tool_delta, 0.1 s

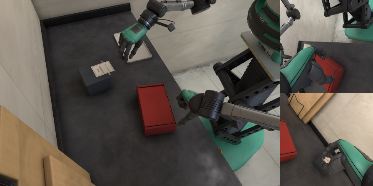R -49 590 647, -31 93 -19, -62 -35 -70, 19, tips 16 31 123, 23 64 125, 6 65 124, -10 40 66, -21 39 59. L 153 637 400, -38 92 2, -31 -11 -95, 63, tips 15 -8 124, 24 -86 125, 6 -86 125, -9 -41 66, -21 -39 60. Base. Camera 743, 0 79 61, 100 0 0

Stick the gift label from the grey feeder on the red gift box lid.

R453499508480494529503t499496501i501502501m500502501r500500501l500500501 L500500500500500500501t500499500i500500500m500500500r500500500l500500499 B500500500
